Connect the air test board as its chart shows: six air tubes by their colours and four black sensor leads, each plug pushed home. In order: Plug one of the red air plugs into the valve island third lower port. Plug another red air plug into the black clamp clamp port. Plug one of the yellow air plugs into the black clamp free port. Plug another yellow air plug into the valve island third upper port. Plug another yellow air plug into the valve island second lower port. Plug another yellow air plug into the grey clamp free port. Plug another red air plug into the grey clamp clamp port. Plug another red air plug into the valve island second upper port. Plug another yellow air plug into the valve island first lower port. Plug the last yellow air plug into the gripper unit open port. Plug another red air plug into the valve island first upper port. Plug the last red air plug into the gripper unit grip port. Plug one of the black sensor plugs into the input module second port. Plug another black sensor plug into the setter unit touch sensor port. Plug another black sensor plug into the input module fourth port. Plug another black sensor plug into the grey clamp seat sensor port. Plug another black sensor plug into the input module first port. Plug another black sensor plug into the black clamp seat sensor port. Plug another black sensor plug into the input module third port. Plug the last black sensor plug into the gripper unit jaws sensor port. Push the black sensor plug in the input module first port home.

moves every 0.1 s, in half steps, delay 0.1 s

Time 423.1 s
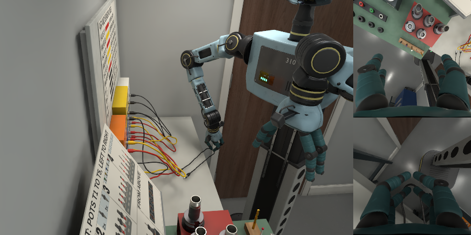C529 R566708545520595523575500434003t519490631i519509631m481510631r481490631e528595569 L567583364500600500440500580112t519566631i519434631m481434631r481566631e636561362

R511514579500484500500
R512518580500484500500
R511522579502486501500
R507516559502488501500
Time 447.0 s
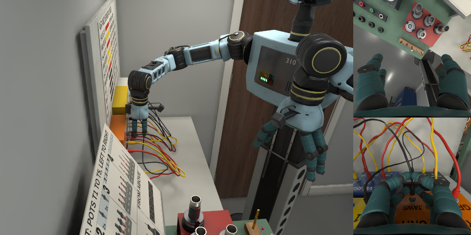C529 R473642468497600500512500401000t519491630i519506629m481512631r481488631e507586537 L567583364500600500440500580112t519566631i519434631m481434631r481566631e636561362

hold
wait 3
Rt500510496i500486493m500480491r500519491
R496500502t500514493i500481489m500475487r500525487
R493500502i500480489m500474486
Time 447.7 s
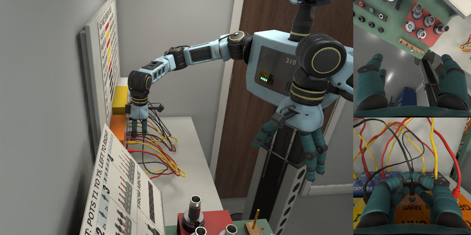C529 R473642468497600500512500401000t519491630i519505629m481512631r481488631e507586537 L567583364500600500440500580112t519566631i519434631m481434631r481566631e636561362

R489500501r500525486
R486502501
R484502500
R483500501
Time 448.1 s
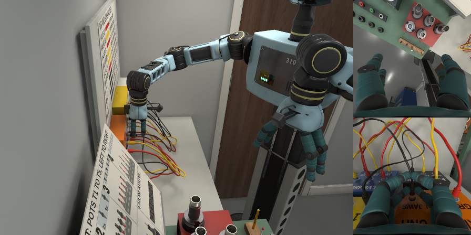C529 R472642467498600500512500401000t519491630i519505629m481512631r481489631e507586536 L567583364500600500440500580112t519566631i519434631m481434631r481566631e636561362

R482500500
R479502500
R479502500
R483502501
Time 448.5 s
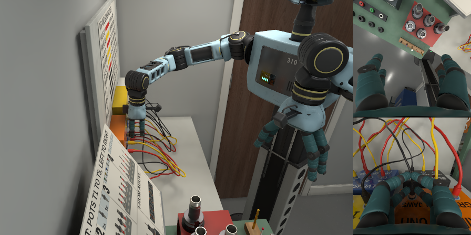C529 R470642467498600500512500401000t519491630i519505629m481512631r481489631e507586535 L567583363500600500440500580112t519566631i519434631m481434631r481566631e636561362

hold
hold
R483502501
hold
hold
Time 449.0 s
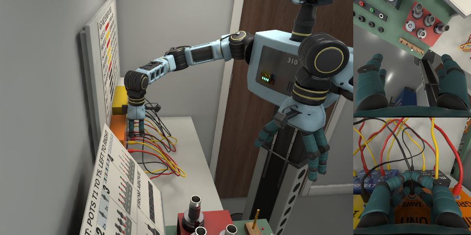C529 R470642467498600500512500401000t519491630i519504629m481511631r481489631e507586534 L568583364500600500440500580112t519566631i519434631m481434631r481566631e636561362

R493502502t500513494i500483490m500476487r500523488
R502500501500500500500t500505497i500493495m500486493r500513493
R502500501t500494500i500508501m500501499r500499499
R502498501t500489501i500516502m500509500r500491500
R510486504t500488502i500517503m500510501r500491501
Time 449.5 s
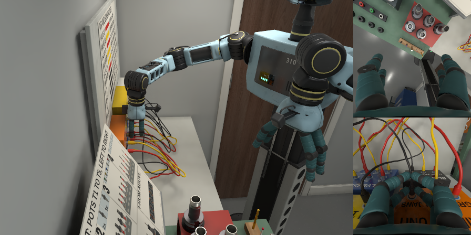C529 R470642467498600500512501401002t519489629i519507629m481512630r481486631e507586535 L567583363500600500440500580112t519566631i519434631m481434631r481566631e636561362

R523470507t500492501i500512502m500510500r500492500
R545450521t500494500i500508500m500507500r500493500e501480535
R564436540t500495500i500506500m500506500r500494500e504472554
R575430563500500500500t500491500i500510500m500509500r500491500
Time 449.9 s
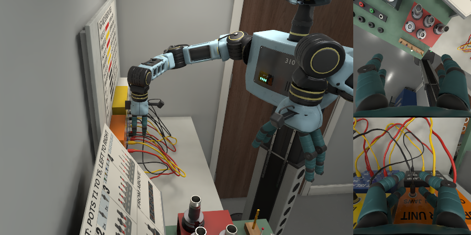C529 R476635470497600500512500401030t519477631i519523631m481523631r481477631e507583541 L567583363500600500440500580112t519566631i519434631m481434631r481566631e636561362

R579428583500500500500t500494500i500506500m500506500r500494500
R573432601502500501500t500484500i500516500m500516500r500484500
R567438615500500503500t500495500i500506500m500505500r500495500
R558446625500500503500t500486500i500515500m500515500r500485500
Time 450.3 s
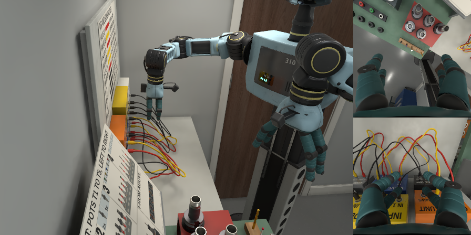C529 R487624483495600499512500401051t519466631i519533631m481533631r481467631e510578554 L567583364500600500440500580112t519566631i519434631m481434631r481566631e636561362

R553450631500500506500t500496500i500505500m500505500r500495500
R550452634500500506500t500485500i500516500m500516500r500484500
R547456626500500506500t500477500i500524500m500524500r500476500
R534468588t500477500i500525500m500525500r500475500
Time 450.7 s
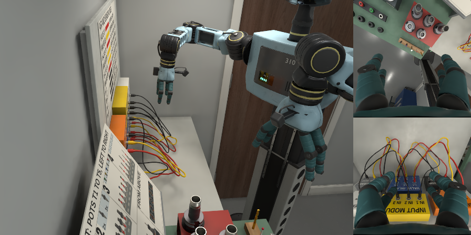C529 R495616505491600498512500401074t519454631i519544631m481544631r481456631e524565575 L567583364500600500440500580112t519566631i519434631m481434631r481566631e636561362

Rt500484499
Ri500508499m500508499r500492499
hold
hold
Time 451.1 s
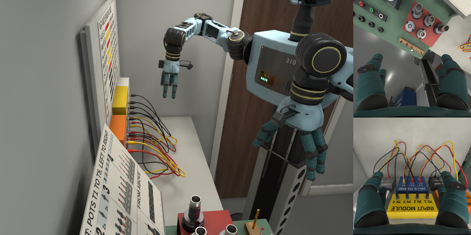C529 R499613513490599498513500401112t519434631i519566631m481566631r481434631e536556583 L567583364500600500440500580112t519566631i519434631m481434631r481566631e636561362

hold
hold
hold
R507498504
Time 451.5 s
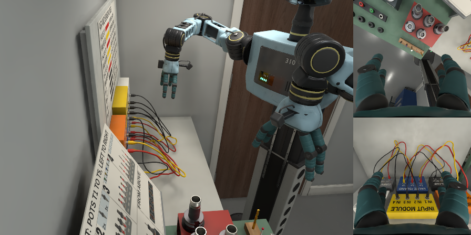C529 R498613513490600499512500401112t519434631i519566631m481566631r481434631e536556583 L567583364500600500440500580112t519566631i519434631m481434631r481566631e636561362

hold
hold
hold
hold
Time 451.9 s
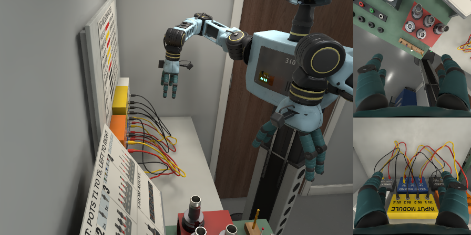C529 R499613513490600499512500401112t519434631i519566631m481566631r481434631e537556584 L567583364500600500440500580112t519566631i519434631m481434631r481566631e636561362

R479512476500500497500t500502500i500497500m500498500r500502500
R453526448501500493500t500513500i500488500m500488500r500512500
R431538427502500491500i500488500
R425544421502500491500t500512500i500489500m500489500r500511500
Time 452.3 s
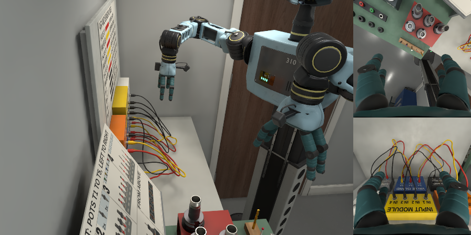C529 R494615509493600499512500401103t519441631i519560631m481560632r481440632e531560580 L567583364500600500440500580112t519566631i519434631m481434631r481566631e636561362

R427544425501500493500t500511500i500489500m500490500r500511500e425566418
R433542436t500512500i500489500m500489500r500511500
R442538451500498497500t500512500i500489500m500489500r500511500
R448538465t500512500i500489500m500490500r500510500
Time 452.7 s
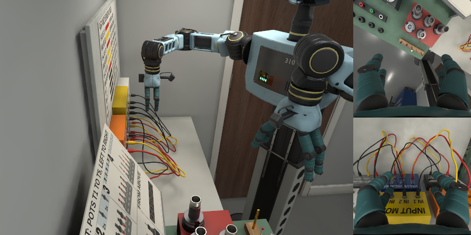C529 R480624495499600500513500401072t519457631i519545631m481546632r481454632e515573564 L566583364500600500440500580112t519566631i519434631m481434631r481566631e636561362

R449536474t500512500i500489500m500489500r500511500
R452536479t500512500i500489500m500489500r500511500
R467524487t500512500i500489500m500489500r500511500
Rt500511500i500488500m500488500r500512500
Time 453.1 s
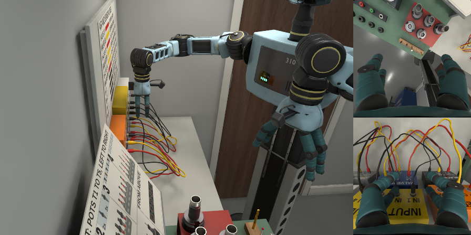C529 R472630491499600500513500401046t519471631i519534631m481534632r481466632e512578557 L567583364500600500440500580112t519566631i519434631m481434631r481566631e636561362

Rt500505500i500488500m500488500r500512500
Ri500498499m500495499r500505499
Rt500507499i500492498m500491498r500509498
Rt500502500i500496500m500495500r500505500
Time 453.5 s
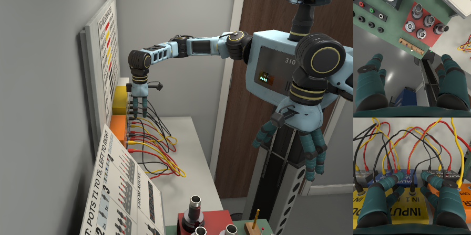C529 R471630491499600500513500401032t519477631i519525631m481525631r481475631e512578557 L567583364500600500440500580112t519566631i519434631m481434631r481566631e636561362

Rt500506498i500490498m500490498r500510498
Rt500499500i500498500m500499500r500501500
R498500499
R498500499i500502501
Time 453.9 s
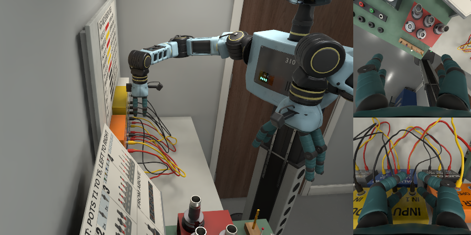C529 R471630491498600500513500401022t519481630i519519630m481519630r481481630e512578557 L567583364500600500440500580112t519566631i519434631m481434631r481566631e636561362

Rm500501501
Rr500499501
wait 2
R498508499
R496518499
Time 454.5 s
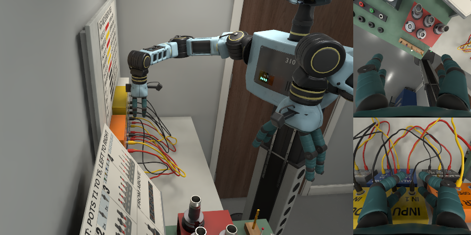C529 R470630491498600500513500401024t519480631i519521631m481520631r481479631e511578556 L567583364500600500440500580112t519566631i519434631m481434631r481566631e636561362

R493524499
R493526499
R493526499
R494524500
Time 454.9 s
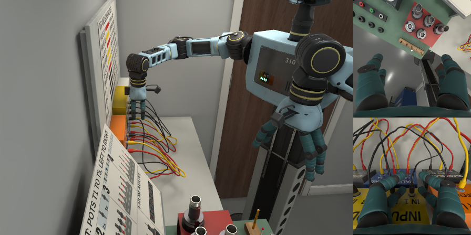C529 R469634490499600500513500401024t519480631i519521631m481520631r481479631e511580555 L567583364500600500440500580112t519566631i519434631m481434631r481566631e636561362

R496516502
R499508502
hold
Rt500504500i500495500m500495500r500506500
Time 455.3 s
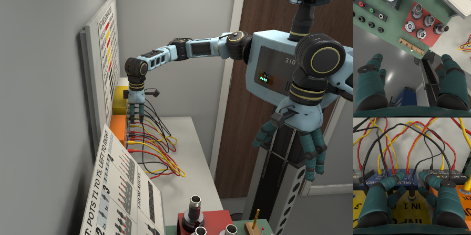C529 R468637490499600500513500401024t519480631i519521631m481520631r481479631e511580554 L567583364500600500440500580112t519566631i519434631m481434631r481566631e636561362

hold
Rt500504500i500495500m500495500r500506500
Rt500504500i500495500m500495500r500506500
Rt500504500i500495500m500495500r500506500
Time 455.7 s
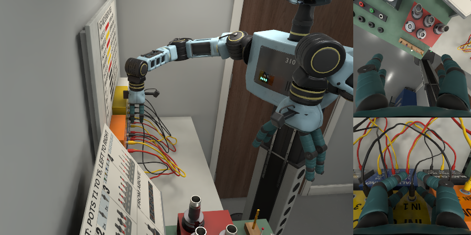C529 R468637490498600500513500401017t519484631i519516631m481516631r481484631e511580554 L567583364500600500440500580112t519566631i519434631m481434631r481566631e636561362

Rt500504500i500495500m500495500r500506500
Rt500504500i500495500m500499500r500500499
Rt500504500i500495500r500500499
Rt500504500i500495500
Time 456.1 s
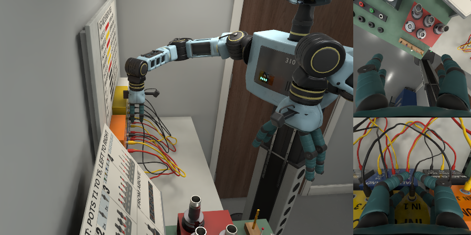C529 R468637490498600500513500401007t519488631i519511631m481514632r481486632e511580554 L567583364500600500440500580112t519566631i519434631m481434631r481566631e636561362

Rt500504500i500495500
Rt500504500i500495500
Rt500504500i500495500
Rt500505500i500494499
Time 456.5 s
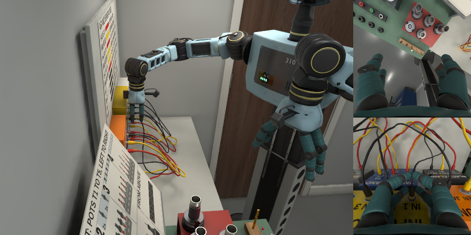C529 R468637490498600500513500401000t519493631i519507632m481514632r481485632e511580554 L567583364500600500440500580112t519566631i519434631m481434631r481566631e636561362

Rt500505499i500493499
Rt500506500
Rt500507496i500487494m500489496r500511496
Rt500514493i500478488m500479491r500521491
Rt500519488i500470480m500472485r500528485
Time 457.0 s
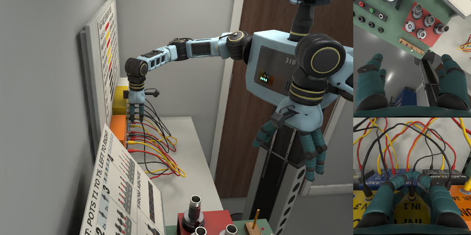C529 R468637490498600500513500401000t519495632i519506633m481512631r481486631e511580554 L567583364500600500440500580112t519566631i519434631m481434631r481566631e636561362

Ri500471481
Rr500527486
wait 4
R504496501
hold
hold
hold
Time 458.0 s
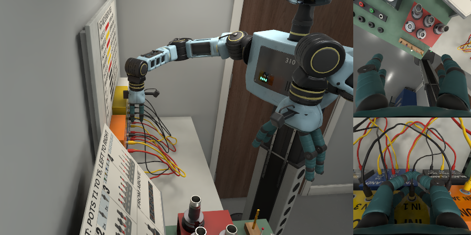C529 R468637490499600500513500401000t519496631i519505632m481511631r481487631e511580555 L566583364500600500440500580112t519566631i519434631m481434631r481566631e636561362

hold
R502498501
R499498502500502503500
R497496500
R494496500
R492498501
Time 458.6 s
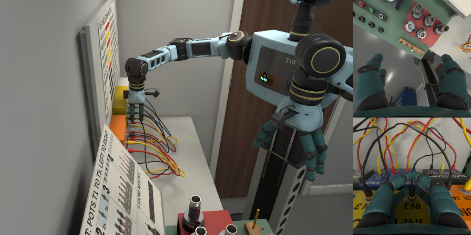C529 R468637490498600500513500401000t519496631i519505632m481511631r481487631e511580554 L567583364500600500440500580112t519566631i519434631m481434631r481566631e636561362

R489498501
R487498499
hold
hold
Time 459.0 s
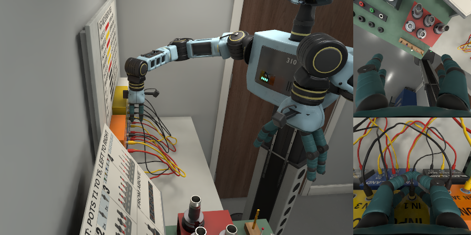C529 R467637490498600500513500401000t519496631i519505632m481511631r481487631e511581554 L567583364500600500440500580112t519566631i519434631m481434631r481566631e636561362

R489498501499500502500
hold
hold
R497498500t499517490i500471482m500474486
R504498501t499510494i500481488m500481491r500519491
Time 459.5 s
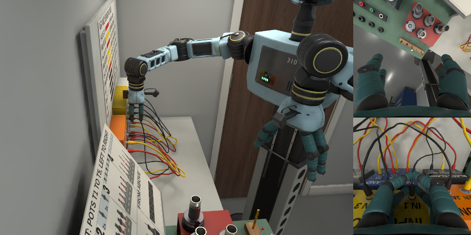C529 R467637490498600500513500401000t519496631i519505632m481511631r481487631e511581553 L567583364500600500440500580112t519566631i519434631m481434631r481566631e636561362

R504498501500500500500t500495498i500500496m500497497r500504497
R504496501t500485500i500514499m500508500r500494500
R509486502t500484501i500516500m500510500r500492500
R519472503t500492501i500513500m500505500r500496500
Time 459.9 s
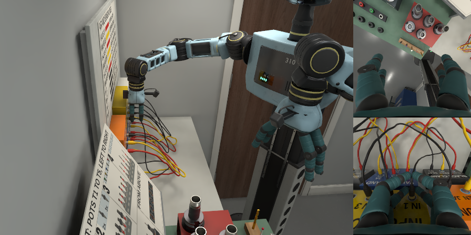C529 R468637490498600500513500401013t519484631i519513631m481516631r481483631e511580554 L566583364500600500440500580112t519566631i519434631m481434631r481566631e636561362

R537458509t500493500i500510500m500507500r500493500
R553450515t500495500i500506500m500505500r500495500
R575442523t500490500i500510500m500510500r500490500
R591436532500500500500t500495500i500505500m500506500r500495500
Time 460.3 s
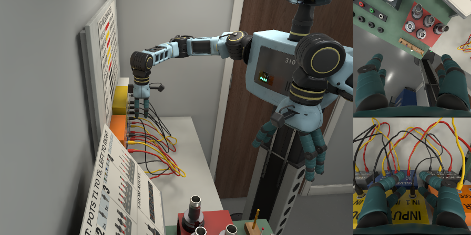C529 R474630492498600500513500401029t519477631i519522631m481522631r481478631e512578558 L567583364500600500440500580112t519566631i519434631m481434631r481566631e636561362

R602434544500500503500t500485500i500515500m500515500r500485500
R606436553499500507500t500495500i500505500m500505500r500495500
R605438560499500510500t500485500i500515500m500515500r500484500
R598442562499500510500t500478500i500523500m500523500r500477500
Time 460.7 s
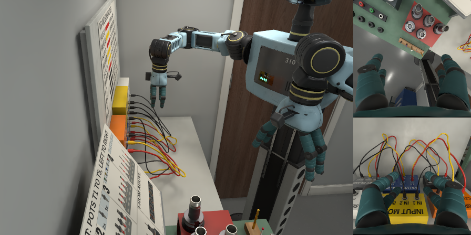C529 R492618500492600499513500401052t519465631i519534631m481534631r481466631e522567573 L567583364500600500440500580112t519566631i519434631m481434631r481566631e636561362

R570460545t500471500i500530500m500530500r500469500
R540480524i500526499m500526499r500474499
Rt500486499i500516499m500516499
hold
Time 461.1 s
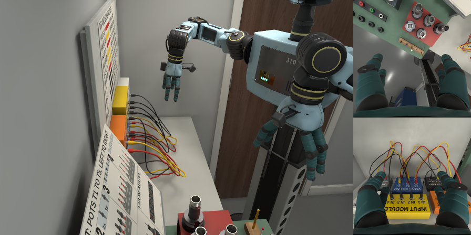C529 R501613506489599499513500401111t519436631i519563631m481563631r481436631e530560579 L567583364500600500440500580112t519566631i519434631m481434631r481566631e636561362

hold
R502500501500500500500
hold
hold
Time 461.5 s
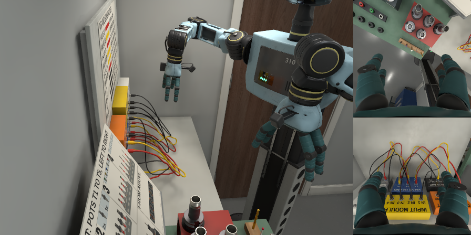C529 R501613506490599499513500401112t519433631i519566631m481566631r481434631e530560579 L566583364500600500440500580112t519566631i519434631m481434631r481566631e636561362

hold
hold
hold
hold
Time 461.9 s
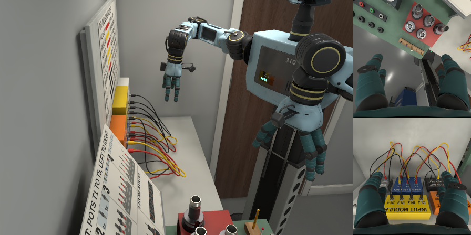C529 R501613506490599499513500401112t519433631i519566631m481566631r481434631e529560579 L567583364500600500440500580112t519566631i519434631m481434631r481566631e636561362

hold
hold
hold
hold
hold
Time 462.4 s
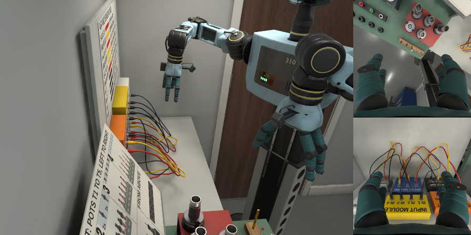C529 R501613506490599499513500401112t519433631i519566631m481566631r481434631e530560579 L567583364500600500440500580112t519566631i519434631m481434631r481566631e636561362

hold
hold
hold
hold
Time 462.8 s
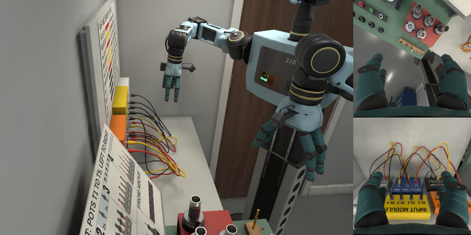C529 R501613506490599499513500401112t519433631i519566631m481566631r481434631e529560579 L567583364500600500440500580112t519566631i519434631m481434631r481566631e636561362

done
